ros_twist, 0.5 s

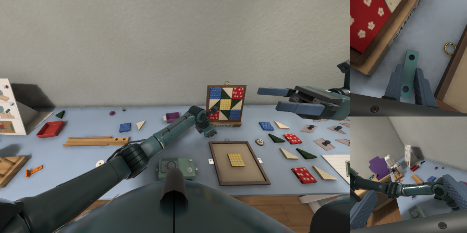R 363 -256 354, 24 97 -7, 93 -25 -27, 110. L 508 -199 17, 17 -50 -85, -94 -33 0, 19. Base. Head 0 45. Camera 111 -1 534, 71 0 -70, -1 -100 0

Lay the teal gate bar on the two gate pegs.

right_twist: {linear: {x: 0.000, y: 0.000, z: 0.000}, angular: {x: 0.00, y: 0.00, z: 0.00}}
right_gripper: {position: 0.110}
left_twist: {linear: {x: -0.024, y: 0.024, z: 0.078}, angular: {x: -0.02, y: -0.05, z: 0.00}}
left_gripper: {position: 0.000}
cmd_vel: {linear: {x: 0.000, y: 0.000}, angular: {z: 0.000}}
head: {pan: 0.00, tilt: 0.00}
